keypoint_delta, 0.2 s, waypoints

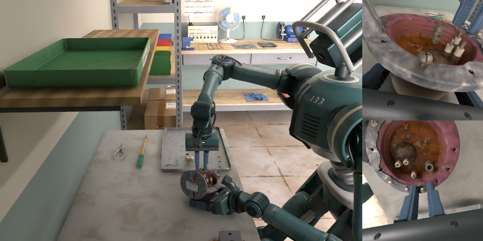R 67 601 995, 0 100 -1, -100 0 -1, 16. L 69 681 934, -74 29 61, 64 -1 77, 97. Base. Camera 703, 0 39 92, 100 1 0

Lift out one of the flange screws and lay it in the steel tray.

R500500500484500500516500500 L500500500494500492506500508
